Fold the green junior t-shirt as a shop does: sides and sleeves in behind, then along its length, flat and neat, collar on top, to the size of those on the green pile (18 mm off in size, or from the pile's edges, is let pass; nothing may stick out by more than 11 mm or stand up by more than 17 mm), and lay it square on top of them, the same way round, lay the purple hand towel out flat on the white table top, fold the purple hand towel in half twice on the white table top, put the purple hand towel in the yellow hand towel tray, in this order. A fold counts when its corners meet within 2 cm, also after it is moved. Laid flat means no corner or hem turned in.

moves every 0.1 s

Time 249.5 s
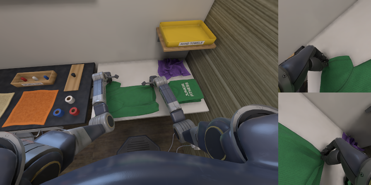C560 R527677373500600503489497599000t515539624i522551626m506551626r487547621l473549609e556627271 L438673381500600503511503401000t515458625i523447626m503452626r487453622l472451610e457619278 E494560

R501492495505501500500 L501477490504500500500
R501493495505500500500 L501478487504500501500
R501493495504500501500 L502479485504500501500
R501493494504500500500 L502481484504500500500e503507482
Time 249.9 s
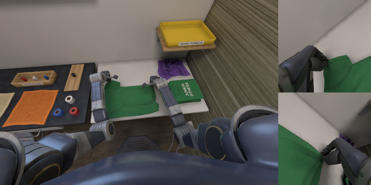C560 R527674371499600509490491599000t515539624i522551626m506551626r487547621l473549609e555628267 L439664376499600510511510401000t515458625i523447626m503452626r487453622l472451610e457623270 E494560

R501494493504500500500 L503482481504500500500
R501495492504500501500 L503483479504500500500
R501494492504500501500 L503484477504500500500
R501494492504500500500 L503486475504500500500
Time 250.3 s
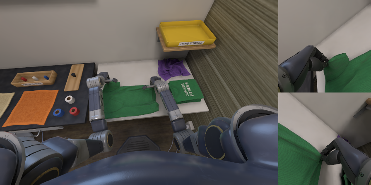C560 R527672369498599515490485598000t515539624i522551626m506551626r487547621l473549609e555629261 L440657367498599516511516402000t515458625i523447626m503452626r487453622l472451610e456627260 E494560

R501496491504500500500 L504488473503500500500
R501497490504500500500 L504490472503500501500
R501496490504500500500 L504491471504500501500
R501496490504500501500 L504493471504501500500
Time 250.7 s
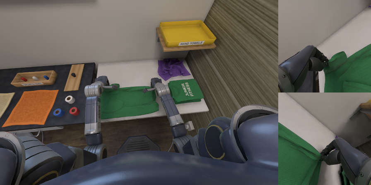C560 R528670365498598521490479597000t515539624i522551626m506551626r487547621l473549609e553630254 L442652355497598522511522403000t515458625i523447626m503452626r487453622l472451610e451629245 E494560

R502498490504500501500 L504495470504501500500
R502499490504500500500 L504497470504500500500
R502498490504500500500 L504499470504500500500
R501499490504500500500 L504501471503500500500
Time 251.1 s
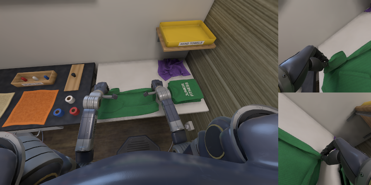C559 R529670361497596527490473596000t515539624i522551626m506551626r487547621l473549609e552629247 L443651342497596528510528404000t515458625i523447627m503452626r487453622l472451610e442628229 E494560

R501500490504500501500 L504503471503500501500
R501501490504500501500 L504506472504500501500
R502501491504500500500 L504508473504500500500
R502501492504500500500 L504509475504500500500
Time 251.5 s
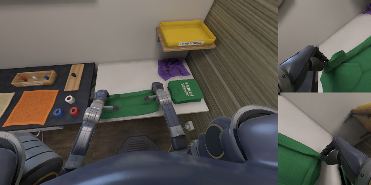C559 R529670358497594533490467594000t515539624i522551626m506551626r487547621l473549609e550629241 L445654331496594533510533406000t515458625i523447627m503452626r487453622l472451610e434623214 E494560

R501502492504500501500 L503511477504500500500e491485473
R501503492504500501500 L503513478504500500500e496486475
R502504493504500500500 L503515480504500501500e504487477
R501504493504500500500 L503516482504500501500
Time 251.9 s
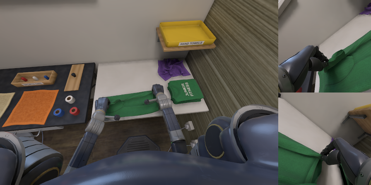C559 R530672355496592538490461592000t515540624i522551626m506551626r487547621l473549609e549628236 L446660322495592539510539409000t515458625i523447627m503451626r487453622l472451610e433617203 E494560

R501504494504500500500 L503517484504500500500
R501505495504500501500 L502519487504500500500
R501505496504500501500 L501520490503500500500
R500505497504500501500 L501520493503500500500
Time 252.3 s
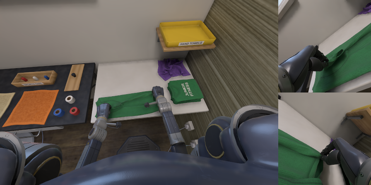C559 R530674354495590544491456589000t515540624i522551626m506551626r487547621l473549609e548627233 L447669317495590544510544411000t515458625i523447627m503451626r487453622l472451610e443614197 E494560

R500505498504500500500 L501519495504500501500
L501512497
hold
hold
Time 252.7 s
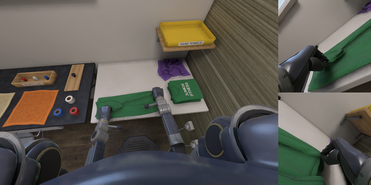C559 R529675353495589546491454588000t515540624i522551626m506551626r487547621l473549609e547626232 L447673316495588547509547412000t515458625i523447627m503451626r487453622l472451610e457614197 E494560

hold
hold
hold
hold
L499499500
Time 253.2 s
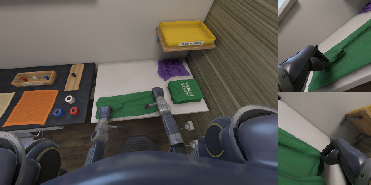C559 R529675353495589546491454588000t515540624i522551626m506551626r487547621l473549609e547626232 L447673317495588547509547412000t515458625i523447627m503451626r487453622l472451610e456614197 E494560

hold
hold
hold
hold
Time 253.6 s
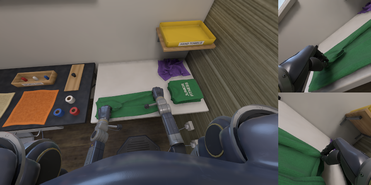C559 R529675353495589546491454588000t515540624i522551626m506551626r487547621l473549609e547626232 L447673317495588547509547412000t515458625i523447627m503451626r487453622l472451610e456614197 E494560

R501501499 L500502499499500500500
R501503500499500500500 L500504499
R500503500498500500500 L500504499498500499500
R500503500497500500500 L501504498498500499500
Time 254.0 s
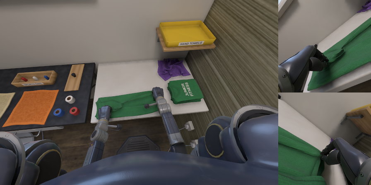C559 R530676354495589544491455589000t515540624i522551626m506551626r487547621l473549609e547627232 L447674316496589545510545411000t515458625i523447627m503451626r487453622l472451610e453614197 E494560

L501502499
L500501499499500500500
hold
hold
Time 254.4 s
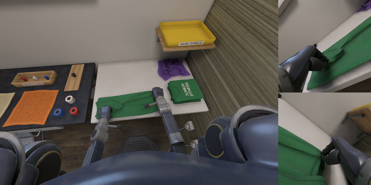C559 R530676354495590543491456590000t515540624i522551626m506551626r487547621l473549609e548627233 L447675316496590543510544411000t515458625i523447627m503451626r487453622l472451610e451614197 E494560

R500499499498500500500t506543474i496472485r500501500 L499499499498500500500t506457473
R500499499495500499500t504531484i497483492m499494495r500507501l498506501 L500499498495500500500t504470483i497518491m501505495r499494501l499494501
R500498499492500499500t501504496i499506500m498510499r499514501l498515502 L501498498492500500500t501498497i498498498m500488499r500486501l498485501
R500498498491501499500t500483500i500519500m498522501r500523501l499521501 L500498498491500499500t500519500i499483500m501479501r499477500l499478500e458502509
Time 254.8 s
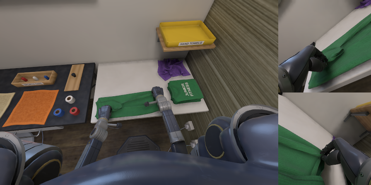C559 R530676353496594535490465593000t515542623i523555626m505556625r487556622l471559610e548627235 L447675315496594535510535407000t515457623i520443626m503445625r487444623l471442611e440615198 E494560

R500498498490500499500t500478501i497520499m499519500r500518500l501517500 L500499498490500499500t500525501i501482499m501477500r500483500l501480499
R501498499489500499500t500478502i498519498m500514500r501509499 L501499498489500499500t500525501i501482499r501491499l502489499
R500498499489500499500t500491500i499508499m500505499r501506499l501507499 L502498498489500499500t500510500i500493499m500494499r501494499l502494499
R500498498489500499500t500498500i500502500m500501500 L502498497489500499500t500502500i500499500
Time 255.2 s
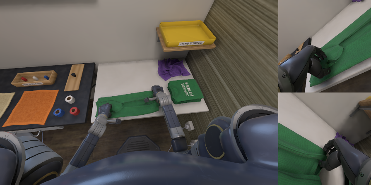C559 R530676352498598519490481598039t515520624i521575625m504574625r488571622l472573610e550628239 L447674314498598519511519402040t515481624i521426625m504426625r488429622l472426609e428616204 E494560

R500498498489500499500 L501499497489500499500m500501500
R500498498490500499500 L501499497490500499500t500499500
R500499499492500499500 L501499498492500500500t500499500
R501499499494500499500 L501499498494500500500
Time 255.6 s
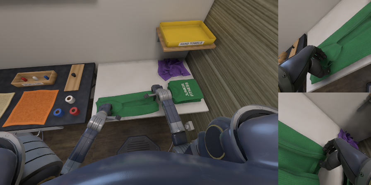C559 R530675351500600505490495599038t515520624i521573625m504573625r488574622l472575609e552629246 L448674312499600505511505401038t515480624i521427626m504427625r488427621l473424609e426618209 E494560

R501499498494500499500 L501499497495500499500
R500499498494500500500 L501499497496500499500
R500499497494500500500 L501500496495500500500
R501499495494500499500 L501500495494500500500
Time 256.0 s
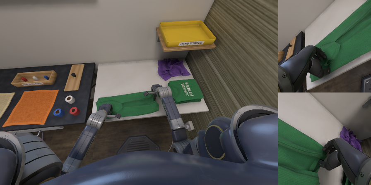C559 R530675350500600496490504599038t515520624i521573625m504573625r488574622l472575609e552630250 L448674311500600497510497401038t515480624i521427626m504427625r488427621l473424609e427620211 E494560

R501499494493500499500 L501500493494500499500
R501500491492500499500 L502500491493500499500
R501500487491500499500 L502500488493500499500
R502499485492500499500 L502500486493500500500
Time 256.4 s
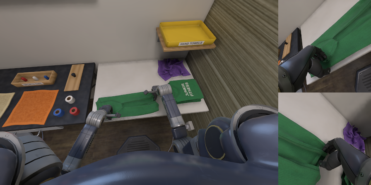C559 R530675345502599484490517598038t515520624i521573625m504573625r488574622l472575609e553630253 L449675306501599487510487401038t515480624i521427626m504427625r488427621l473424609e427620212 E494560

R502498481493500500500 L502500482493500500500e494498498
R503498477494500500500 L502499481494500499500
R502495481498500500500 L501496486
R502491486502500500500 L501492492501500500500
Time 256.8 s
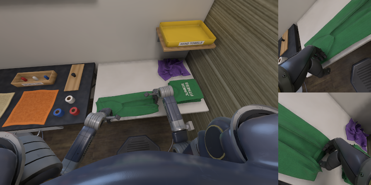C559 R531673337502598478490522597038t515520624i521573625m504573625r488574622l472575609e552629249 L450673300502598481510481402038t515480624i521427626m504427625r488427621l473424609e425619210 E494560

R502486491504500500500 L501488495503500501500
R501482494505500500500 L501484497504500501500
R501481496504500500500 L500483498503500500500
R501482497503500501500 L500485499502500500500
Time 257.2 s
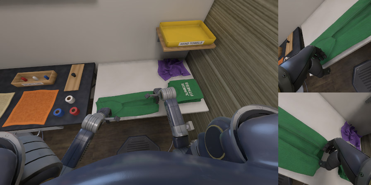C559 R532666335502599485490515598038t515520624i521573625m504573625r488574622l472575609e551629243 L450667299501599486510486402038t515480624i521427626m504427625r488427621l473424609e423617207 E494560

R500489498 L500491499
R500496499501500500500
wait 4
L501500499
hold
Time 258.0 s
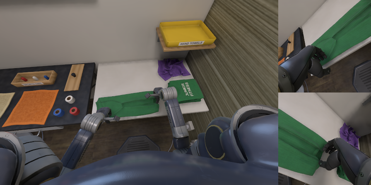C559 R532664334501599486490514599038t515520624i521573625m504573625r488574622l472575609e551629243 L450665299501599486510486402038t515480624i521427626m504427625r488427621l473424609e423617207 E494560

hold
hold
R502499498501497500500t500501500i500499500r500499500 L505497504501503500500i500501500
R504498497501494500500 L511495510502506500500
R504497496501492501500 L514494513502508499500
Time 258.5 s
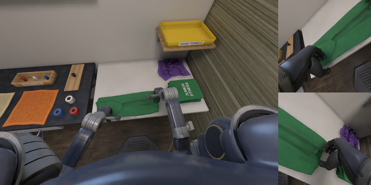C559 R532664334502599487486513598037t515521624i521573625m504573625r488573622l472575609e551629242 L452664301501599487506487401037t515480624i521427626m504427625r488427621l473424609e424618209 E494560

R505497496501491501500 L515494514502509499500
R505498495502490501500 L517493515502510500500
R505498495502490501500 L518492516503510500500
R505497495502489501500 L520493518503511499500
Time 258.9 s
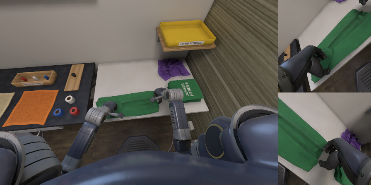C559 R534663332502599490471511595037t515521624i521572625m504573625r488573622l472575609e549628239 L459662308500600490491490401037t515480624i521428626m504427625r488427621l473424609e427622216 E494560

R505497494502488501500 L521494519503512499500
R505498494502487501500 L523493519503513500500
R505499494502487501500 L525494519503514499500
R504499494502486501500 L526495520504514499500
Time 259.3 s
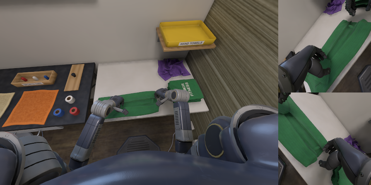C559 R536662330502600493453507588037t515521624i521572625m504573625r488573622l472575609e548628238 L469659317499600494471494404037t515480624i521428626m504427625r488427621l473424609e434627226 E494560

R504498493502485501500 L528496520504514499500
R504498493502485502500 L529497520503515499500
R503499493502485502500 L529498520503515499500
R502500494503485501500 L530499520502515500500
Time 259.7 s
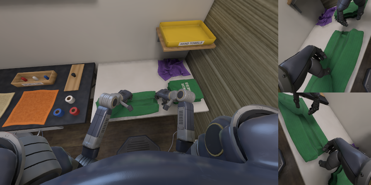C559 R538662328501600497434503575037t515521624i521572625m504573625r488573622l472575609e547628238 L482658327500600499450499413037t515480624i521428626m504427625r488427621l473424609e443629236 E494560

R502500494503485501500 L531500520501515500500
R501500493501485501500 L532502520500515499500
R501500493500485501500 L531503519500515500500
R500501494500485500500 L531503518501515500500e526494526
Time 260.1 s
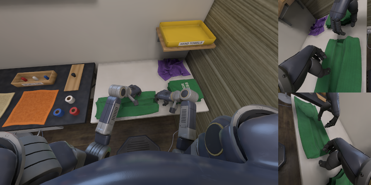C559 R538662325500600500419500558037t515521624i521572625m504573625r488573622l472575609e547628241 L496659336500600499432499427037t515480624i521428626m504427625r488427621l473424609e455629248 E494560

R499502495500485500500 L531503518501514500500
R498503494500486500500 L531504516500514499500
R498504494500486500500 L530505516500514499500
R497504495500487500500 L529505515501513500500
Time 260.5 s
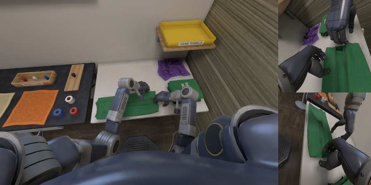C559 R538663323500600500408500538037t515521624i521572625m504573625r488573622l472575609e548629244 L510661344500600499417500444037t515480624i521428626m504427625r488427621l473424609e465625260 E494560

R497504495500488500500 L528506514501512500500
R497504495500488500500 L526506512501511500500
R497504495500489500500 L525506510500510499500
R496504495500490500500 L523506510500510499500
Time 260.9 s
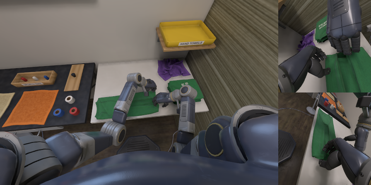C560 R536665321500600500402500521037t515521624i521572625m504573625r488573622l472575609e549629247 L522664350500600500409500459037t515480624i521428626m504427625r488427621l473424609e471619270 E494560

R496504496500491500500 L521506509501509500500
R497503497500492500500 L518505507501508500500
R497503497500493500500 L515504505500507500500
L509502503
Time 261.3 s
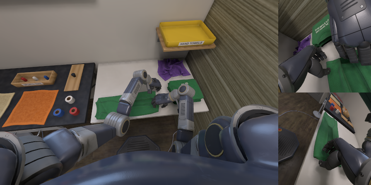C560 R535667320500600500400500508037t515521624i521572625m504573625r488573622l472575609e550629248 L530667354499600500404499472037t515480624i521428626m504427625r488427621l473424609e475613278 E494560

R499500498500499500500
L499499499501500499500
R499499499
hold
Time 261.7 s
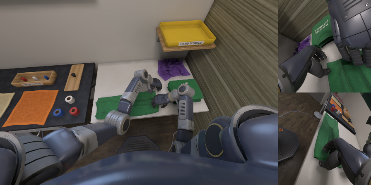C560 R535667320500600500400500507037t515521624i521572625m504573625r488573622l472575609e550629249 L531667354500600500404500472037t515480624i521428626m504427625r488427621l473424609e476613279 E494560

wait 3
L499499499
hold
hold
R499504499 L499503499
R499509499 L499508499
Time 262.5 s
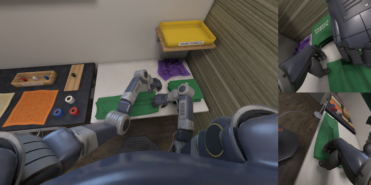C560 R535668320500600500400500508037t515521624i521572625m504573625r488573622l472575609e550629248 L531668354500600500404500472037t515480624i521428626m504427625r488427621l473424609e476613279 E494560

R499512499 L499512499
R499513499 L499514499
R499514498 L499514499
R499514498 L499514499
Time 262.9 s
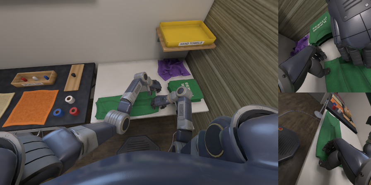C560 R535674320500600500400500508037t515521624i521572625m504573625r488573622l472575609e550629247 L531674354500600500404500472037t515480624i521428626m504427625r488427621l473424609e475613280 E494560

R499513499 L499512499
R499510499 L499509499
R500505499 L499505499
R500502499500500499500 Lt500499500
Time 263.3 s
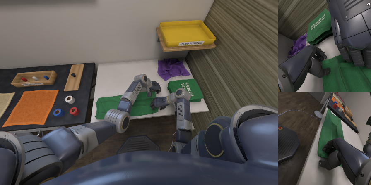C559 R535678320499600500400499507036t515521624i521572625m504572625r488573622l472575609e550629247 L531678354500600500404500472037t515479624i521428626m504427625r488427621l473424609e475612281 E494560

hold
hold
R499502499t500504500i500497500m500497500r500496500l500496500 L498501498t500496500i500505500m500504500r500504500l500504500
R498502499t500505500i500496500m500496500r500495500l500495500 L497501498i500506500m500505500r500505500l500505500
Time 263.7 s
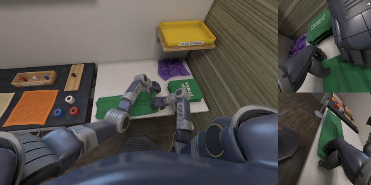C559 R535678320500600500400500507035t515522624i521571625m504572625r488572622l472575609e550629248 L531678355500600500404500472035t516478624i521429626m504428625r488427621l473425609e475612281 E494560

R497502499r500495500l500495500 L497501498t499496500i500506500m500505500l500505500
R497502499t499504500i500496500m500497501r500495500l500495500 L497501498t499496500i500506500m500505500r500505500l500505500
R498501499t499504500i500497500m500497501r500495500l500495500 L497501498t499496500i500506500m500505500r500505500l500505500
R498501499t500504500i500497500m500497501r500495500l500495500 L496501499t500496500i500506500m500505500r500505500l500505500
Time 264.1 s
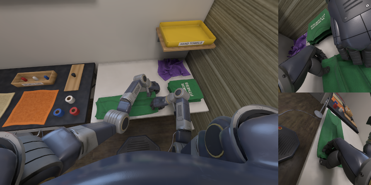C559 R533678320500600500400500507024t515527624i521567625m504567625r488565622l472568609e550629247 L530678354500600500404500472023t515474624i521437626m504434625r488434621l473432609e475613280 E494560

R497502498t500504500i500497501m500496501r500495500l500495500 L496501499t500496500i500506500m500505500r500505500l500505500
R497502498t500504500i500497501m500496501r500495500l501494500 L496501499t500496500i500506500m500505500r500505500l500505500
R497502499t500504500i500496500m500496500r500495500l501494500 Lt499496500i500507499m500505500r500505500l500505500
R497502499t500504500i500495500m500496500r500495500l500494500 L497501498t499496500i500507499m500505500r500505500l500505500
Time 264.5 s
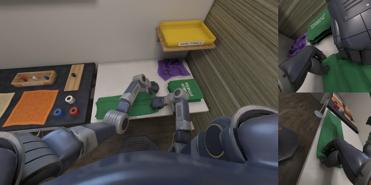C559 R532678320500600500400500508014t515532624i521562625m504562625r488559622l473561609e550629247 L529678354500600500404500472012t516469624i521444626m504440625r488440621l472438609e474613280 E494560

Rt500504500i500495500m500496500r500495500l500495500 L497501498t499496500i500506500m500505500r500505500l500505500
Rt500504500i500496500m500497501r500495500l500495500 Lt499496500i500505500m500506500r500505500l500505500
Rt500505500i500495500m500497501r500495500l500494500 Lt499496500i500505499m500506500r500505500l500505500
Rt500505500i500495500m500497501r500495500l500494500 Lt500495500i500505498m500506499r500505500l500505500
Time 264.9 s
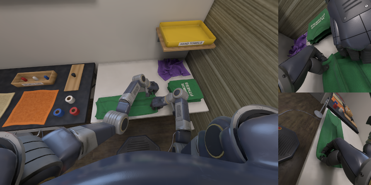C559 R532678320500600500400500507004t515537624i521556625m504557625r488553622l472554609e550629247 L528678354500600500404500472004t515467625i521449626m504446626r488446622l472445609e474613280 E494560

Rt500505500i500495500m500496501r500495500l500495500 Lt500494500m500507499r500505500l500505500
Rt500505500i500494500m500496501r500495500 Lt500490497i499505498m500504498r500505500l500505500
Rt500507499i500494499m500496500 L499502499t502473489i497515494m501508496
Rt500506499i500493498m500495500 Lt505458477i496524488m501512492
